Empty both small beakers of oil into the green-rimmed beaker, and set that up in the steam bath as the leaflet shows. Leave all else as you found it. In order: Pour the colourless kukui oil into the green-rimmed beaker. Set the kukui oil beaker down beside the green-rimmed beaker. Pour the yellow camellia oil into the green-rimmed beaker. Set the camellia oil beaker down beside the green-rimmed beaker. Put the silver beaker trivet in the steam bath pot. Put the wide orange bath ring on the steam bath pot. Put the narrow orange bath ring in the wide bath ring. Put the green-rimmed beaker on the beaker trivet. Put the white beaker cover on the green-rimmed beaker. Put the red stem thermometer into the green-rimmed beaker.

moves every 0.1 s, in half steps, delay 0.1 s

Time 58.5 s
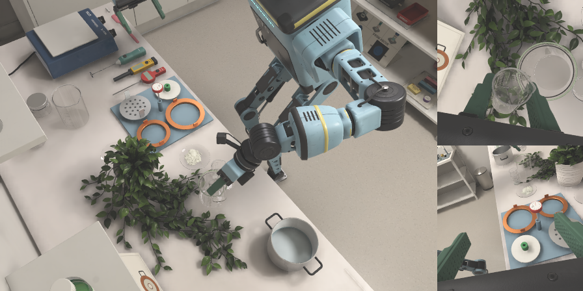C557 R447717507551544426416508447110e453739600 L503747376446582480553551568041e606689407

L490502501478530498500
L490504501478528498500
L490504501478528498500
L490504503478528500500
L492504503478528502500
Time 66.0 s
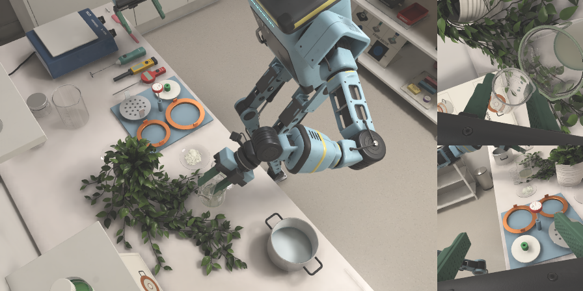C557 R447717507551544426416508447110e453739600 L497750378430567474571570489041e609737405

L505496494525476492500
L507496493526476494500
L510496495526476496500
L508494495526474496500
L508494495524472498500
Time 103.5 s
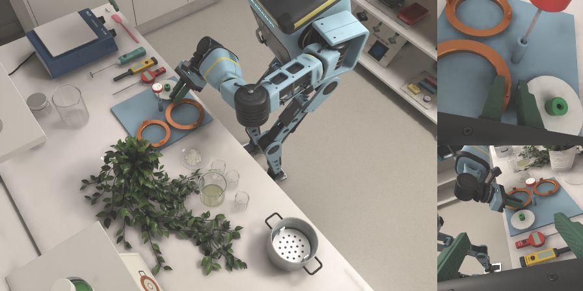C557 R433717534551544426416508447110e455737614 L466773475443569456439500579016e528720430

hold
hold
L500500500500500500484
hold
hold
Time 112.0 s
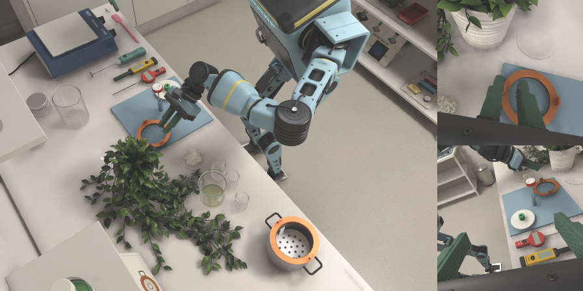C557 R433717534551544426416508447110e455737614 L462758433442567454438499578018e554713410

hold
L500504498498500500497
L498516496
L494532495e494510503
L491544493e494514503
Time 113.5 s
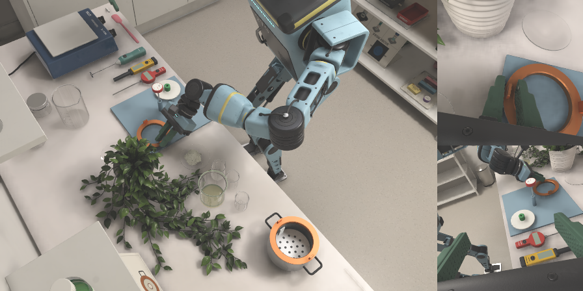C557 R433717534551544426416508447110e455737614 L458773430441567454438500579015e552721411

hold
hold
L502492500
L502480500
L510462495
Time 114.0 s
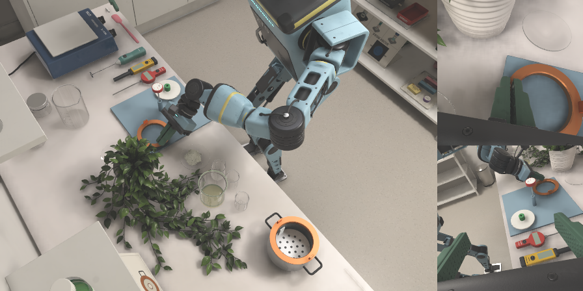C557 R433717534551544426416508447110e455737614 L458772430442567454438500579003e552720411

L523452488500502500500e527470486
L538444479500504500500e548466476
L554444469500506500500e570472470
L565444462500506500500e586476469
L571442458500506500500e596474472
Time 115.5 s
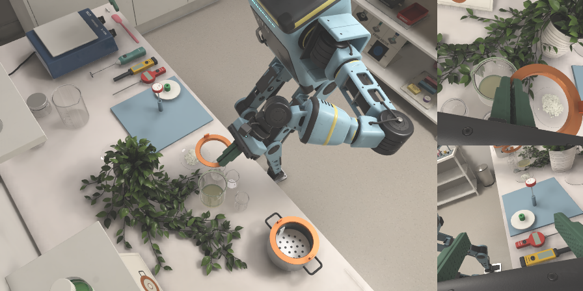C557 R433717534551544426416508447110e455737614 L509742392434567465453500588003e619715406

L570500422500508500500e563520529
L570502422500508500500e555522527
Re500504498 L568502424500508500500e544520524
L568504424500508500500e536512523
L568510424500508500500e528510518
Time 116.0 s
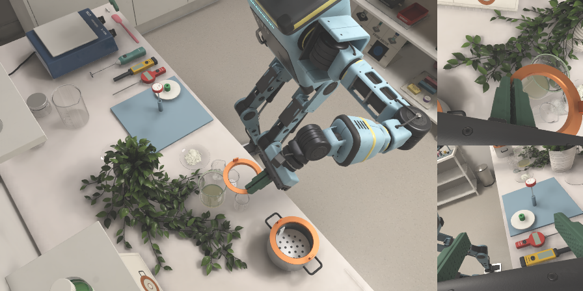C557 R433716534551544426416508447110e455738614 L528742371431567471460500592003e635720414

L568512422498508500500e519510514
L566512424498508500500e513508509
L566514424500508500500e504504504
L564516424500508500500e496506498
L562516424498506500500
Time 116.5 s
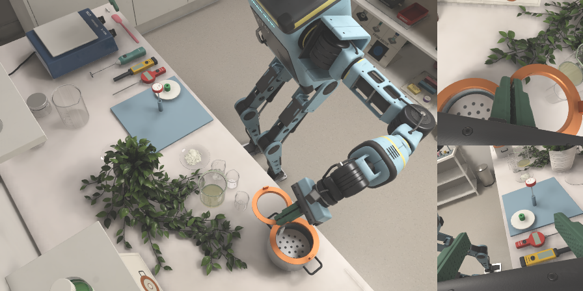C557 R433717534551544426416508447110e455737614 L547746350429566476468500595003e640722417

L553516435498506498500
L544512448500506498500
L529508463
L513504485
hold
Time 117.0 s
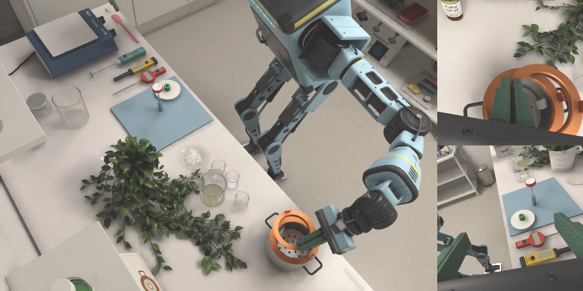C557 R433717534551544426416508447110e455737614 L559749336428567479472500596003e637721414

L500498500
hold
hold
L501504494
L505510488
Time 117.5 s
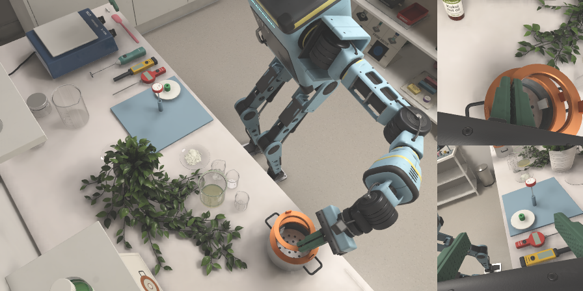C557 R433717534551544426416508447110e455737614 L559749336429567479472500596003e636721414

L507516485502502500500
L505520488
L503522492
L502524498
L500520500
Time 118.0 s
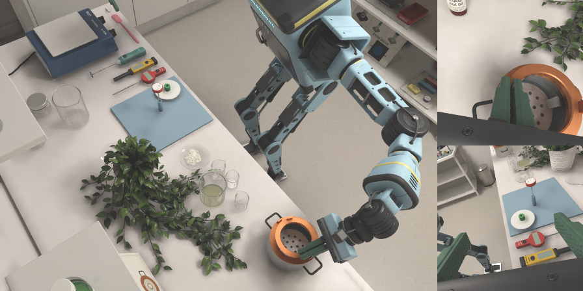C557 R433717534551544426416508447110e455737614 L560754333428567480473500596003e634721413

L500516500
L500514500
L500510502
L500504500
hold
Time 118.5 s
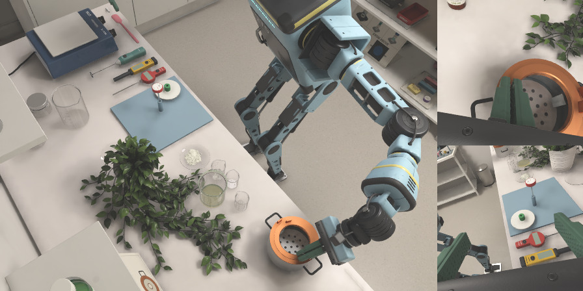C557 R433717534551544426416508447110e455737614 L560758333428567480473500596003e634721413

hold
L500500500500500500540
L500496500500500500540
L502486502500500500540
L502476504500500500540
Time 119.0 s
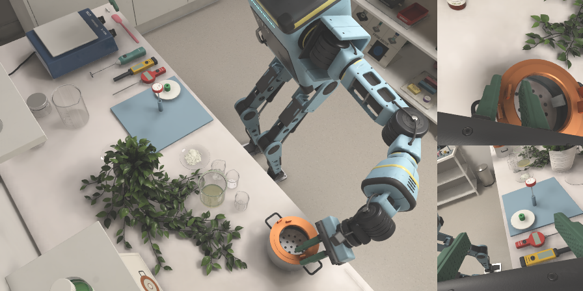C557 R433717534551544426416508447110e455737614 L560757333429567480473500596032e634721413

L495464512500496500540
L486458521500492500540
L471460537500488502532e521510516
L456466552498484502500e526512518
L443474563498478502500e526506518
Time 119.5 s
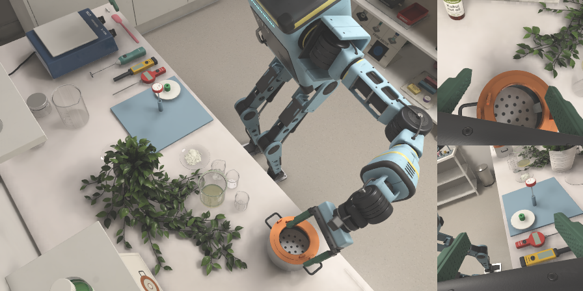C557 R433717534551544426416508447110e455737614 L556748339430566475466500594100e638721415

L438484570498476504500e519500512
L434490574498476504500e509498507
L436494574498476504500
L434496574498476504500
L434500572498476504500
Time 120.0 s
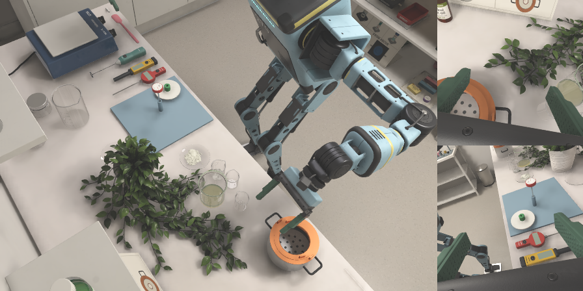C557 R433717534551544426416508447110e455737614 L538744358436564458446501584100e641721418

L434500570498474504500
L436504572498474502500
L438506570498476502500
L436506570498476504500
L438506568500476504500
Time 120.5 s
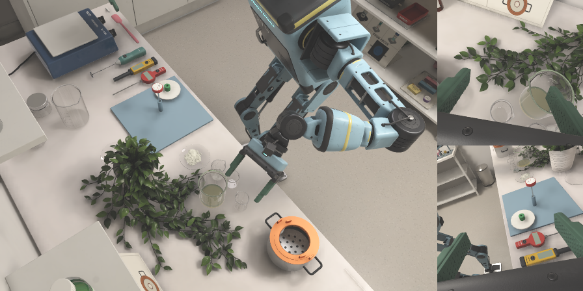C557 R433717534551544426416508447110e455737614 L520745378445561442428501569100e629718410

L441506563500476502500
L450504554498480502500e403478474
L461504541498486502500e425482486
L480500522
L495502508500498500500
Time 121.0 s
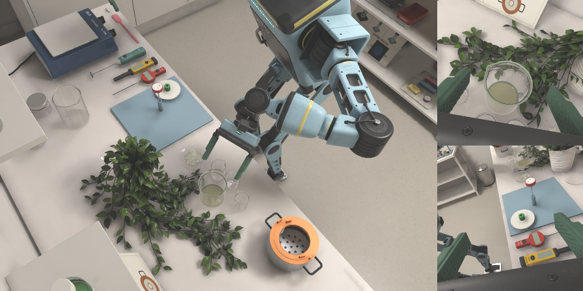C557 R433717534551544426416508447110e455737614 L506746392455558433417500556100e605713402

hold
hold
L495514492
L488528483
L486538477502500498500
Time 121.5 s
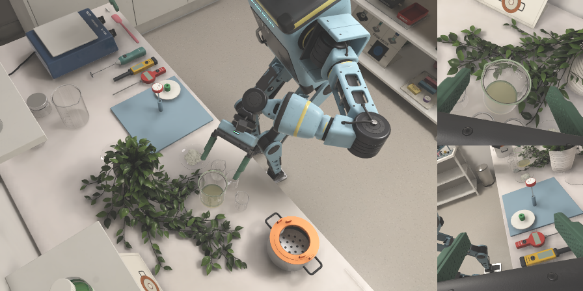C557 R433717534551544426416508447110e455737614 L506748391455558432417500555100e603713402

L486540475
L486538477
L488532483
L491526487
L491522489
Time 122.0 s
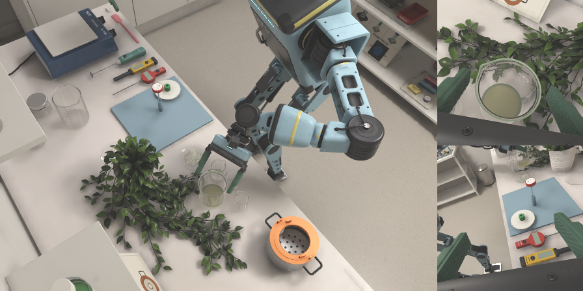C557 R433717534551544426416508447110e455737614 L502757385456559433417500555100e600716401

L493518491
L495514492
L498508496
hold
hold
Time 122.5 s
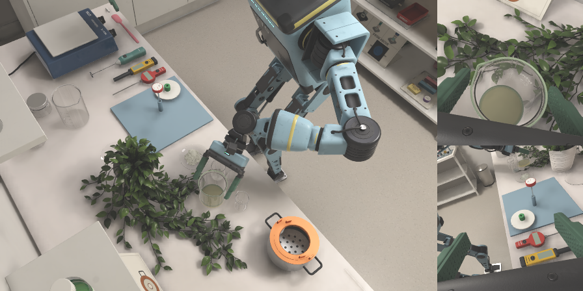C557 R433717534551544426416508447110e455737614 L501761383456559433417500555100e599717401

L500500500500500500460
L500500500500500500460
L500500500500500500460
L500500500500500500490
L500498500500500500490
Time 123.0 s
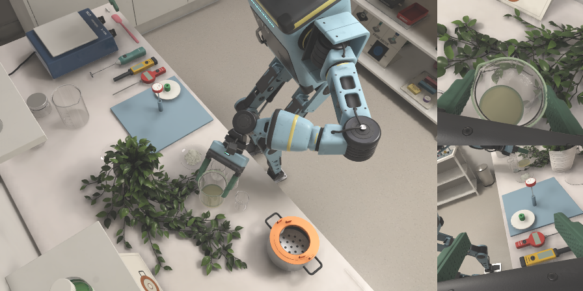C557 R433717534551544426416508447110e455737614 L501761383456559433417500555082e599717401

L500484500500500500490
L500468498
L504452496
L507442491
L514436479500498500500
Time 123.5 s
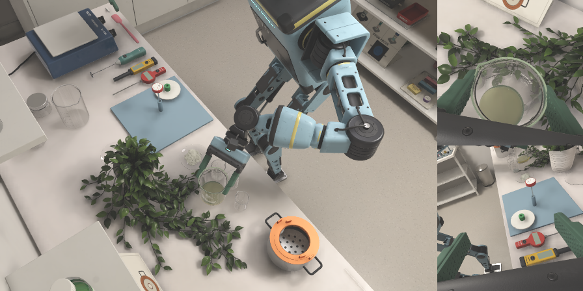C557 R433717534551544426416508447110e455737614 L501753382456559433417500555082e600716401

L523436466500496500500
L536440453498496502500
L547444442498496502500
L555452437500494500500
L561454435500494500500
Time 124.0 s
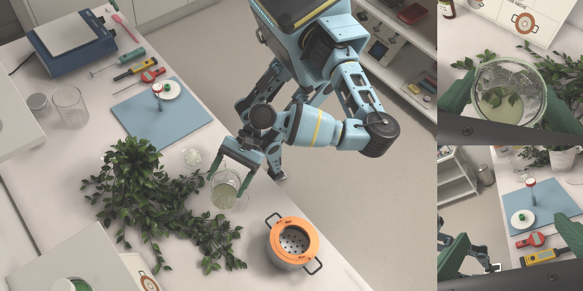C557 R433717534551544426416508447110e455737614 L511737371458559431415500552082e609714403

L565462436500494500500
L569468436498494500500
L573478440498494500500
L577488443500494500500
L582498451500494500500
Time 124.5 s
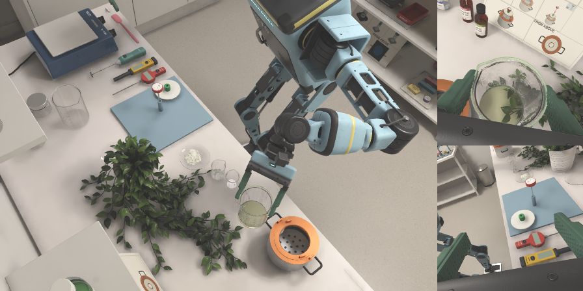C557 R433717534551544426416508447110e455737614 L530729354462559429412500547082e623715407

Re500500498 L585508459498494500500e555524527
L586516469500494500500
L580522475500494500500
L569522482500494500500
L553516487
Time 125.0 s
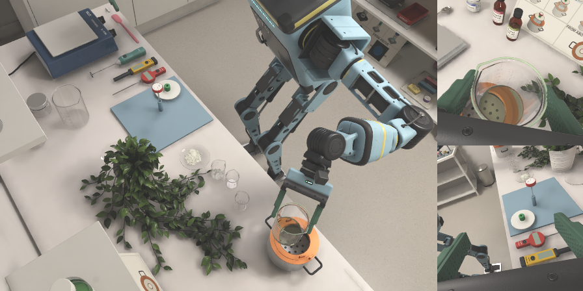C557 R433717534551544426416508447110e455737614 L553733345466559427410500543082e638721415

L530508493500498500500
hold
hold
hold
L500508500
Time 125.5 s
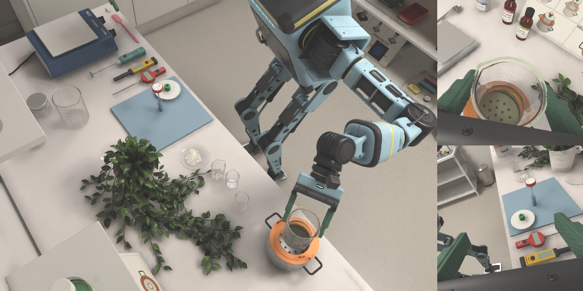C557 R433717534551544426416508447110e455737614 L558735343467559426409500541082e642723419

L500518500
L500524500
L500526500
L500530502500502500500
L500534502
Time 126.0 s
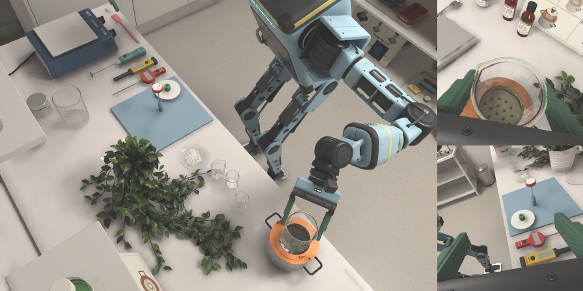C557 R433717534551544426416508447110e455737614 L558740343466559426409500542082e643723419

L500536500e502506504
L500538500e500508502
L500538500
L500536502
L500530502
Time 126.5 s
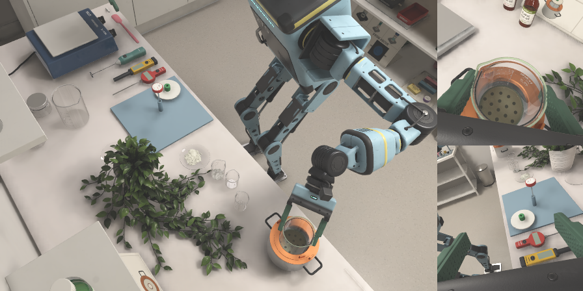C557 R433717534551544426416508447110e455737614 L558751343466559427409500542082e644724420

L500522502502500500500
L500516500
L500512500
hold
hold
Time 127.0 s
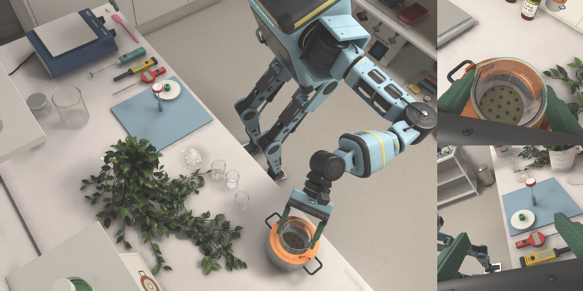C557 R433717534551544426416508447110e455737614 L558756343466559427409500542082e644724420

hold
L500498500500500500514
L500496500
L503486506
L503476512
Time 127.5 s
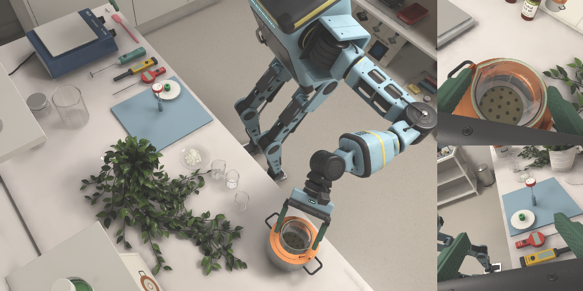C557 R433717534551544426416508447110e455737614 L558755344466559427409500542096e644724420

L500464518
L494458527500502500500
L479456540500504500500e498502498
L462462553500506500500e489500491
L445470563500510500500e479496484
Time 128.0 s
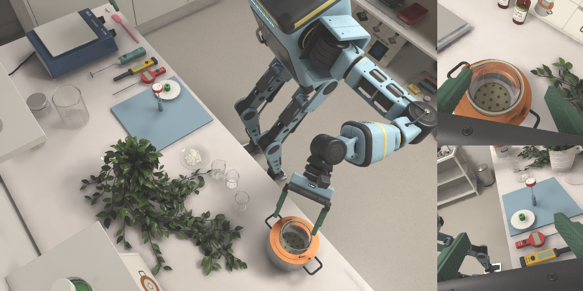C557 R433717534551544426416508447110e455737614 L555745351465559428410500544096e645724421

L434474570500512500500e468494477
L428482574500512500500
L424490575500512500500
L424494573500512500500
L422498573500512500500
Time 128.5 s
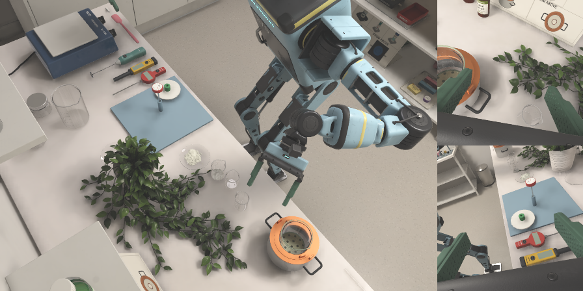C557 R433717534551544426416508447110e455737614 L536740371457559432415500553096e637721414

L422500573500512500500
L422500573500514500500
L422498573500514500500
L422498575500512500500
L426500577500512500500e414474477
